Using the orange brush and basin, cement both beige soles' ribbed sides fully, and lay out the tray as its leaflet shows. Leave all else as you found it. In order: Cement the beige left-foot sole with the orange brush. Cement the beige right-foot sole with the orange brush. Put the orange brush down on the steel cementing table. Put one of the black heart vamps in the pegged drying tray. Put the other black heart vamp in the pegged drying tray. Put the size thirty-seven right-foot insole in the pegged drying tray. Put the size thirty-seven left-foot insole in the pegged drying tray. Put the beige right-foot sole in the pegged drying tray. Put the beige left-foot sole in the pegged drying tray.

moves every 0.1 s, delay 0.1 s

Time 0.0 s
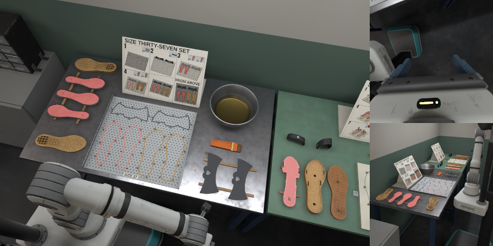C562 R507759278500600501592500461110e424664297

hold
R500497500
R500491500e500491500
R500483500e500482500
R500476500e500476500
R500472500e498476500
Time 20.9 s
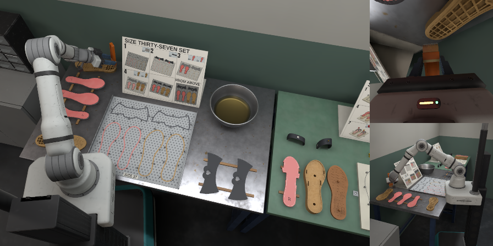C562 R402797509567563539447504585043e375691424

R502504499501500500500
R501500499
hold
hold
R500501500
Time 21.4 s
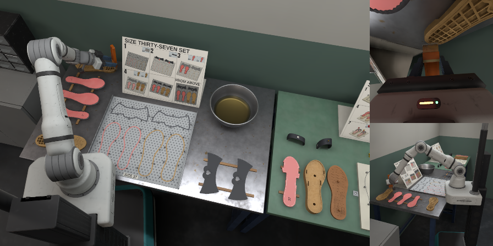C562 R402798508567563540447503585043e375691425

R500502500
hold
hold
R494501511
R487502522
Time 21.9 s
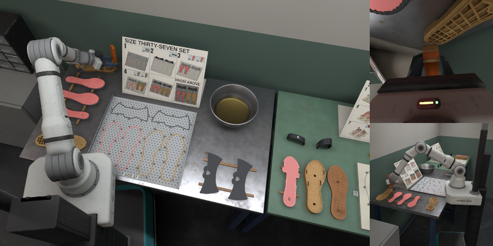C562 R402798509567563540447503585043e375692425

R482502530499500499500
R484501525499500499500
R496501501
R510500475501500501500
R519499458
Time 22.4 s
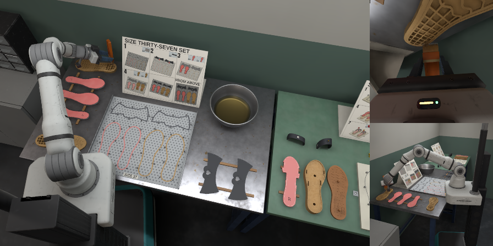C562 R398798514568562540447504585043e373696427

R517500461
R499501491
R479502522
R467502542
R468502539498499499500
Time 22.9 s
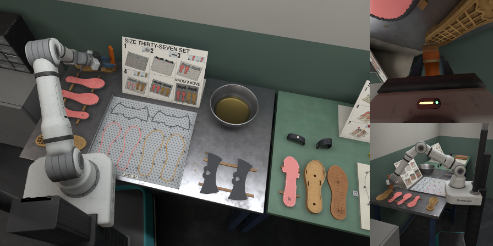C562 R395798514568562538448504585043e371697427

R487501508498499499500
R508500474
R523499451501500501500
R522500452501500502500
R501501487501501502500
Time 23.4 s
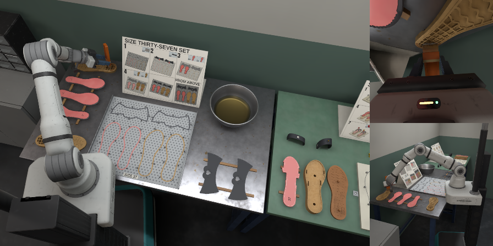C562 R396798506568562539447504585043e371690423

R477502526501501501500
R462502550499501499500
R463502547498500498500
R484501513497499498500
R508499476497499498500
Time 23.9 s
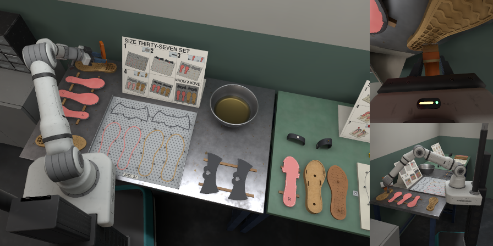C562 R384799518569562537448507585043e365703428

R522499452499499500500
R521500452502500502500
R500501488503501503500
R477502528502501502500
R461503553499501500500
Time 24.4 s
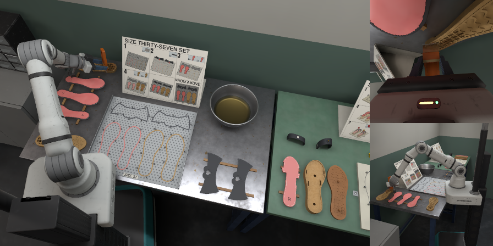C562 R386799509567563539448503585043e366695424

R462502550498500498500
R483501515497499498500
R507499476497499498500
R522498450499499500500
R522500450501500502500
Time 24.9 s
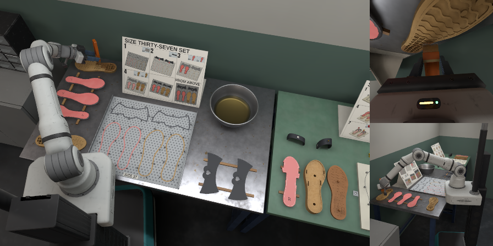C562 R381799510569562538447507585043e363698425

R503501484503500503500
R483502519503501502500
R470502541
R468502545
R468501546499499499500
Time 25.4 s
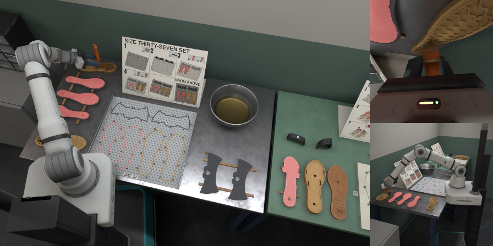C562 R374799517567563539448503585043e359704427

R471501541498499498500
R487500512497499498500
R507498479497499498500
R520497459498500499500
R522498457
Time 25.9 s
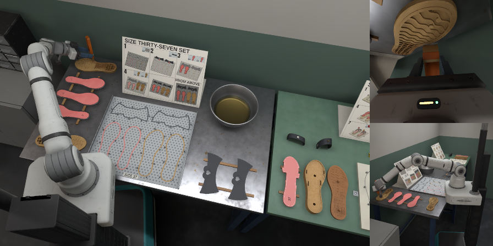C562 R369799521569562537447508584043e357707427

R519500460500501501500
R517500464501501502500
R512500476
R505501491500500500500
R500501500500500500500
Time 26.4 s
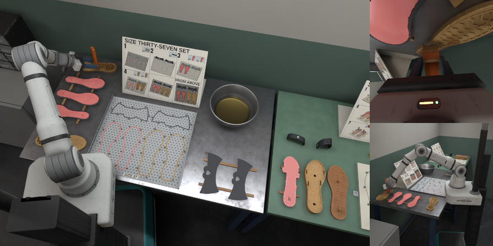C562 R377799505568563538447506585043e360695422

hold
R498501503
R489501515501500501500
R478502530503500502500
R470503540
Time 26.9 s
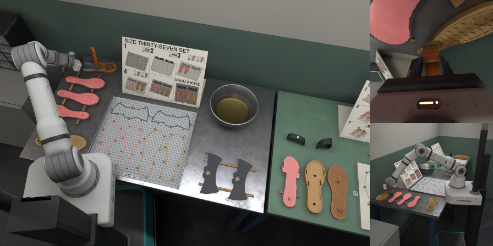C562 R375799508568563538448504585043e359699424

R468502544
R468502545500499500500
R470502543499499499500
R485501517498499498500
R504500485496499497500
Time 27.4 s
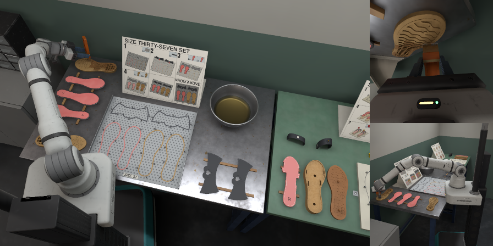C562 R359800528568563538448506585043e353722429

R519499461
R524499453
R524500452499501501500
R523500453500501501500
R509501477502501502500
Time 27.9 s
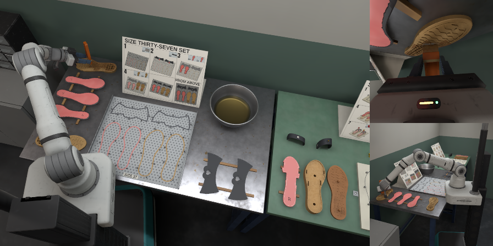C562 R368799510568562538447506584043e356699423

R488502512503501502500
R472503539
R467503546
R468502544
R470502542
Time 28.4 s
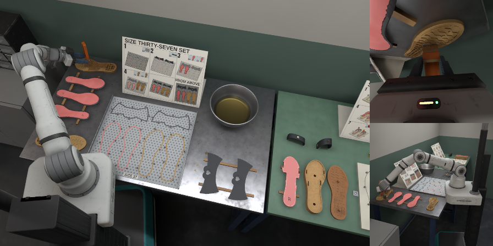C562 R358800521568563539448503585043e352714427

R479502528500499500500
R497501497499499499500
R513499470498499499500
R522499455496500499500
R524499453496501499500
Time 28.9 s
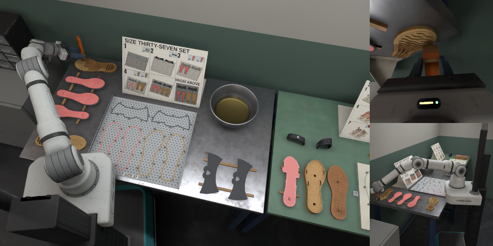C562 R358800518568562539447506584043e351711426

R524500454499501500500
R516500466501501501500
R497501497502501502500
R478502528502500502500
R469503542501500500500
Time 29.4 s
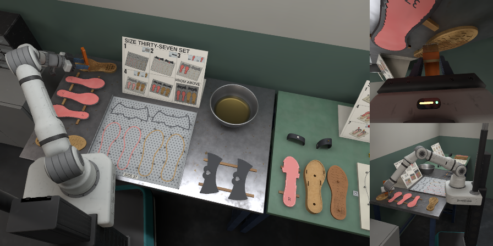C562 R362799508567563539447503585043e352703423

R469502543
R471502542
R475502535
R491501507
R507500479
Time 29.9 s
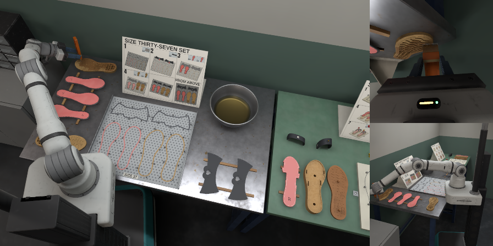C562 R348800526568562539448504585043e347725427

R519499459
R525499449497500500500
R524499450
R504500483
R479502523500501500500
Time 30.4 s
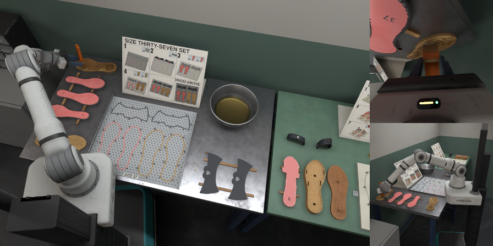C562 R358800506567563540447504584043e350702422

R466503546
R467503545
R479502528
R499501498
R516500473
